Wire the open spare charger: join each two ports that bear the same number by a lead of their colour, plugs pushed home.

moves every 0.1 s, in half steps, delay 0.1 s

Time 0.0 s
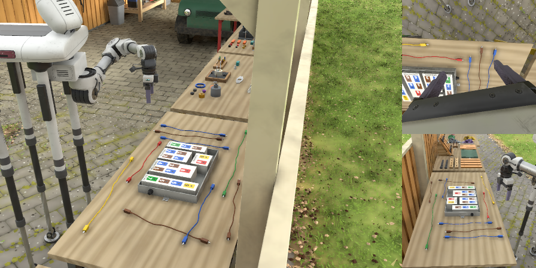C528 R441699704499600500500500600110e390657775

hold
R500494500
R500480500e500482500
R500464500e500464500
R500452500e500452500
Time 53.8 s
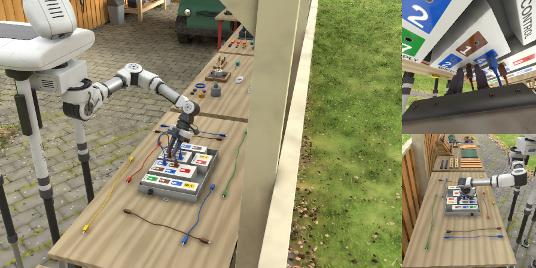C528 R470741637459582460570500428026e422669708

R523456526502508496500
R527448533504514495500
R523460533506524491500
R513480529511532487500
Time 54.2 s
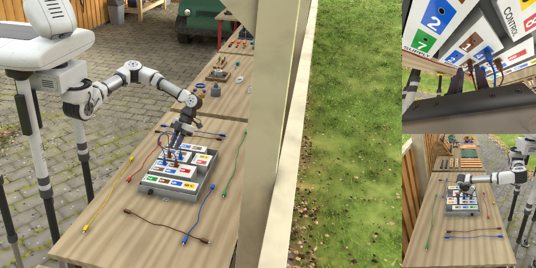C528 R474733642459584464566500425026e422665707

R508490525512536486500
R507492524510536485500
R508492525510536485500
R510494524508536483500
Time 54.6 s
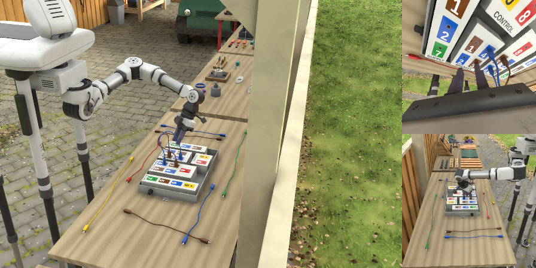C528 R476730647461590479547500412026e424660705

R512494523507536481500
R509492523506536482500
R506492522504536484500
R508494521503534482500
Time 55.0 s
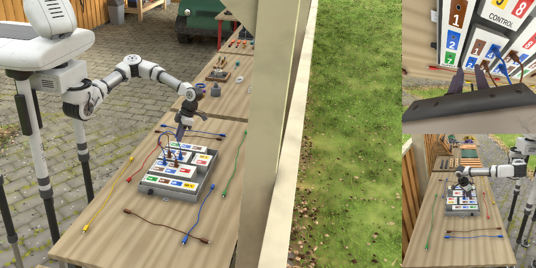C528 R478728652469595492523500403026e423657705

R506496517501536483500
R505496516501536483500
R502498515501536483500
R500498512499536482500
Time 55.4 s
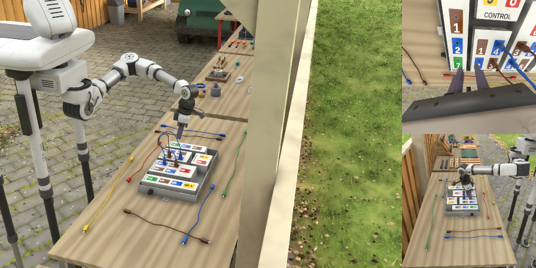C528 R479727656479598500498500400026e419656707

R497500511497536483500
R495502508497536483500
R494502506495536484500
R493502504495536484500
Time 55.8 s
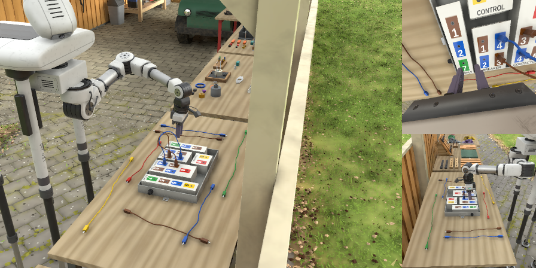C528 R479727658492600502473500404026e413656710

R490506503493536485500
R487508501492536486500
R485508498492536486500
R482508494492536486500
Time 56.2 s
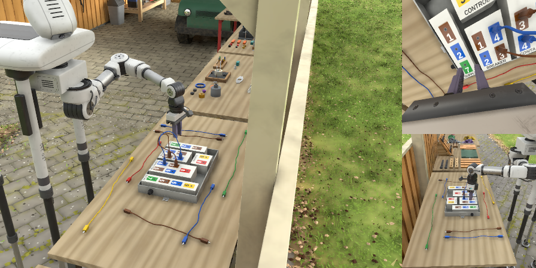C528 R477728658503600498450500414026e405659714

R480508494490538487500
R478508490488538488500e455538518
R475510485487536489500e457546517
R471510480487536489500
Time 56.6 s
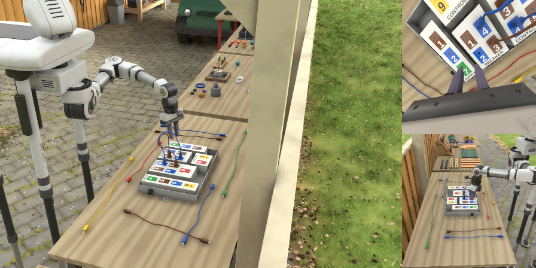C528 R473730657511599489429500429026e396665718

R469510477485536490500
R467508473485534490500
R464508468483534492500
R463508462480534491500
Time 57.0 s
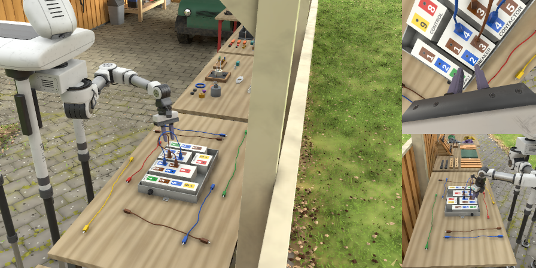C528 R467731652514596476414500449026e388674721

R458508458479534492500
R455508453480534494500
R452508448478534495500
R450508444476532496500
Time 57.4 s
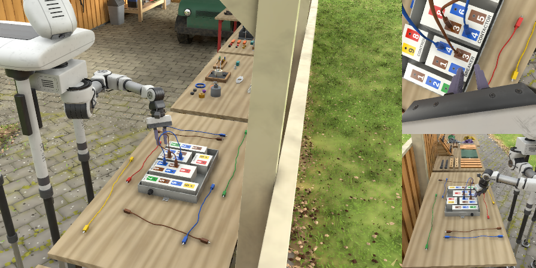C528 R459733644512591460404500471026e380684721

R447506441477532497500
R444506438477532497500
R442506435474532499500
R441506433473532502500
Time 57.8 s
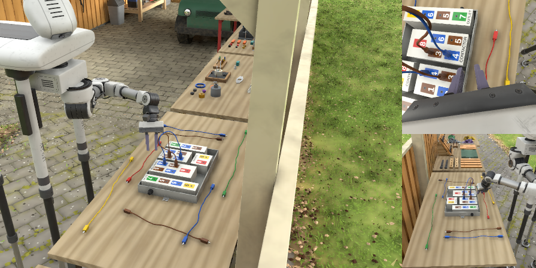C528 R448734632504583445400500493026e376694720

R441504433476532503500
R441506433476532503500
R439510434475530506500
R440518436475530506500
